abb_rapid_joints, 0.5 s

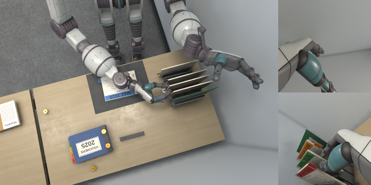R joints 13 16 -40 96 106 -22 0, 507 192 157, -15 99 0, 99 15 1, 9, tips 21 43 154, 30 73 155, 6 73 155. L joints 2 12 5 130 114 31 -3, 574 371 524, 81 -17 56, -22 -97 2, 119, tips 21 14 152, 30 -130 154, 6 -130 154. Torso joints 569. Base. Camera 703 12 1189, -19 3 -98, 13 99 1
T_ROB_R: MoveAbsJ [12.7,15.6,-39.6,95.7,105.7,-22.2,-0.4], vmax, fine, tool0;
T_ROB_R: g_MoveTo 9.3;
T_ROB_R: Set_thumb [21.4,43.0,153.7];
T_ROB_R: Set_index [29.5,72.6,154.9];
T_ROB_R: Set_middle [5.7,72.7,154.6];
T_ROB_L: MoveAbsJ [1.9,12.2,5.2,129.8,113.6,31.0,-3.0], vmax, fine, tool0;
T_ROB_L: g_MoveTo 119.0;
T_ROB_L: Set_thumb [21.4,13.5,151.9];
T_ROB_L: Set_index [29.9,-129.6,153.6];
T_ROB_L: Set_middle [5.8,-130.1,154.5];
Set_torso [569.1];
Set_base [0.0,0.0,0.0];

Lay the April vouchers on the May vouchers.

T_ROB_R: MoveAbsJ [12.8,15.4,-39.9,95.6,105.4,-21.8,-0.2], vmax, fine, tool0;
T_ROB_R: g_MoveTo 0.0;
T_ROB_R: Set_thumb [21.4,49.0,153.7];
T_ROB_R: Set_index [29.5,66.4,154.9];
T_ROB_R: Set_middle [5.7,67.6,154.6];
T_ROB_L: MoveAbsJ [1.8,12.2,5.2,129.8,113.5,31.0,-2.9], vmax, fine, tool0;
T_ROB_L: Set_thumb [21.3,13.5,151.9];
Set_base [0.0,0.1,0.0];
